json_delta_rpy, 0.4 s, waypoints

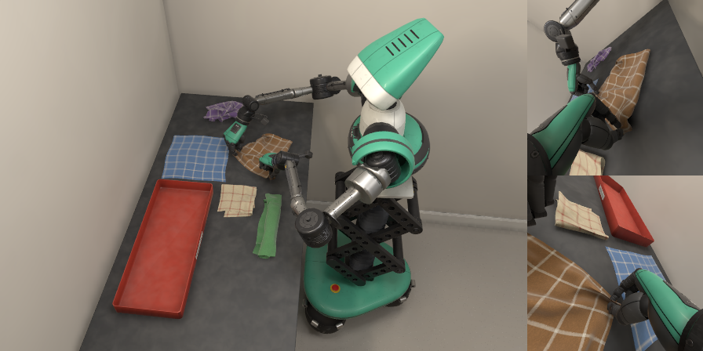R 568 -110 864, -1 -1 -100, 60 80 -1, 0, tips 16 40 123, 17 55 124, 7 45 63, -11 43 56, -22 42 51. L 408 13 885, 14 0 -99, -53 85 -7, 0, tips 15 -37 124, 16 -53 126, 7 -45 65, -11 -42 58, -22 -41 52. Base. Camera 272 1253 2229, 9 -67 -74, -99 -13 0

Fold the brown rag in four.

{"right": {"position": {"x": -0.3, "y": -17.9, "z": 19.2}, "rotation": {"roll": 0.6, "pitch": -0.5, "yaw": -6.9}, "thumb": {"thumb_x": 0.7, "thumb_y": 10.3, "thumb_z": -3.1}, "index": {"index_x": 1.6, "index_y": -10.5, "index_z": -4.0}, "middle": {"middle_x": -0.1, "middle_y": -0.1, "middle_z": 0.5}, "ring": {"ring_x": -0.2, "ring_y": 0.2, "ring_z": -0.3}, "little": {"little_x": 0.8, "little_y": 0.4, "little_z": 0.2}}, "left": {"position": {"x": 17.7, "y": 3.5, "z": 21.1}, "rotation": {"roll": 0.6, "pitch": -0.4, "yaw": -3.4}, "thumb": {"thumb_x": 1.0, "thumb_y": -5.7, "thumb_z": -1.3}, "index": {"index_x": 1.0, "index_y": 6.7, "index_z": -2.2}, "middle": {"middle_x": 0.0, "middle_y": 0.0, "middle_z": 0.1}, "ring": {"ring_x": -0.1, "ring_y": -0.1, "ring_z": 0.1}, "little": {"little_x": 0.4, "little_y": 0.1, "little_z": -0.1}}, "base": {"forward": -0.1, "left": 0.2, "turn_left": 0.0}}
